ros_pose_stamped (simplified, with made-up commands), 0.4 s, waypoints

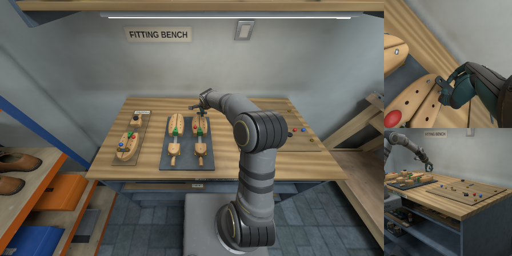R 587 103 89, -1 0 -100, 100 0 -1, 7, tips 14 25 91, 15 51 92, 5 37 53. Base. Head 0 49. Camera 18 159 623, 65 0 -76, 0 -100 0
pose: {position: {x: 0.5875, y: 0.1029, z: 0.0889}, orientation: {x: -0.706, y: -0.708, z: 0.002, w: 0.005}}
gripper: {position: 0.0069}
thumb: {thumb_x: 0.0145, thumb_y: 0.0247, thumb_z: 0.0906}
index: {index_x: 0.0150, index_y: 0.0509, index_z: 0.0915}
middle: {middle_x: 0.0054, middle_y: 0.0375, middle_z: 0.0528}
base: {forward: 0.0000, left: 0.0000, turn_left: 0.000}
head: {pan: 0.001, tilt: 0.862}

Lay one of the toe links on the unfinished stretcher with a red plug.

pose: {position: {x: 0.5906, y: 0.1167, z: 0.0841}, orientation: {x: -0.694, y: -0.720, z: -0.001, w: 0.002}}
gripper: {position: 0.0000}
thumb: {thumb_x: 0.0145, thumb_y: 0.0303, thumb_z: 0.0881}
index: {index_x: 0.0162, index_y: 0.0449, index_z: 0.0881}
middle: {middle_x: 0.0054, middle_y: 0.0375, middle_z: 0.0527}
